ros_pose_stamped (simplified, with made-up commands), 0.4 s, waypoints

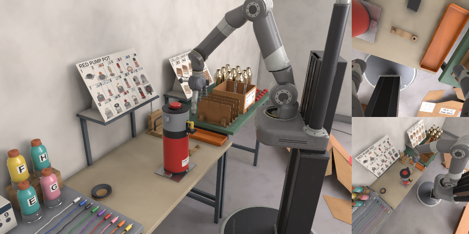R 475 -191 298, 1 -5 -100, -5 -100 4, 148, tips 0 -87 176, 30 122 159, 0 85 178, -30 122 159. Base. Camera 287 1308 930, 18 -89 -42, -98 -20 -1
pose: {position: {x: 0.4749, y: -0.1915, z: 0.2984}, orientation: {x: 0.999, y: -0.024, z: 0.005, w: 0.022}}
gripper: {position: 0.1485}
thumb: {thumb_x: 0.0000, thumb_y: -0.0869, thumb_z: 0.1760}
index: {index_x: 0.0303, index_y: 0.1220, index_z: 0.1595}
middle: {middle_x: 0.0000, middle_y: 0.0848, middle_z: 0.1782}
ring: {ring_x: -0.0303, ring_y: 0.1222, ring_z: 0.1593}
base: {forward: 0.0000, left: 0.0000, turn_left: 0.000}

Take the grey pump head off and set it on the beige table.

pose: {position: {x: 0.4944, y: -0.0867, z: 0.4044}, orientation: {x: 0.994, y: 0.108, z: 0.003, w: 0.022}}
gripper: {position: 0.1487}
thumb: {thumb_x: 0.0000, thumb_y: -0.0868, thumb_z: 0.1761}
index: {index_x: 0.0303, index_y: 0.1253, index_z: 0.1561}
middle: {middle_x: 0.0000, middle_y: 0.0841, middle_z: 0.1784}
ring: {ring_x: -0.0303, ring_y: 0.1258, ring_z: 0.1558}
